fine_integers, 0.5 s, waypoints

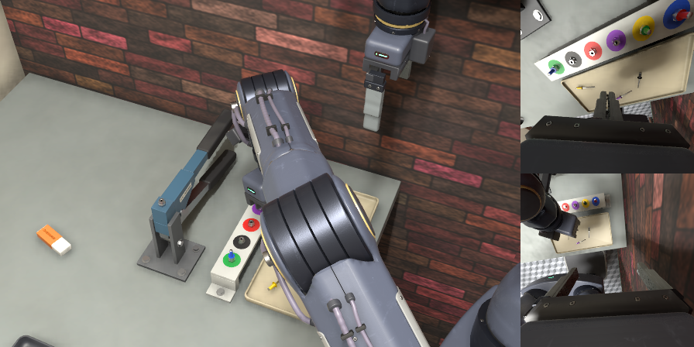R 349 -278 1032, 0 0 -100, 0 -100 0, 110. L 421 -142 841, -27 14 -95, -40 -92 -2, 4. Camera 151 464 1688, 32 -60 -74, -89 -46 -2
34878,-27790,103216,-31402,-3,23,11000,42136,-14229,84137,-29608,6099,4541,353

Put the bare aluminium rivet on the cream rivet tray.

34864,-27782,103218,-31407,-3,15,11000,41165,-14240,82203,-28517,6458,7878,33
